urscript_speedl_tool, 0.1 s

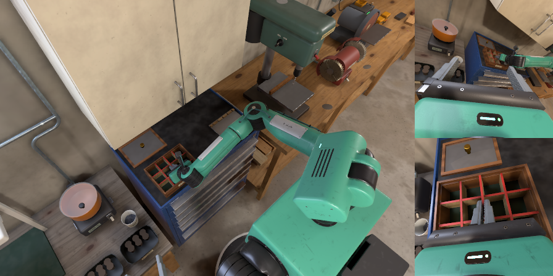R -173 1086 569, -50 66 56, 74 0 67, 4. L -205 887 106, -33 27 90, 83 -37 42, 110. Base. Camera 1134, -1 83 56, 100 1 0

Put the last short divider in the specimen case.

speedl(in_tool([-0.018, 0.003, 0.015, 0.00, 0.00, 0.00]), a=5) # right
rq_move(255) # right
speedl(in_tool([0.000, 0.000, 0.000, 0.00, 0.00, 0.00]), a=5) # left
rq_move(0) # left
set_base([0.000, 0.000, 0.00])
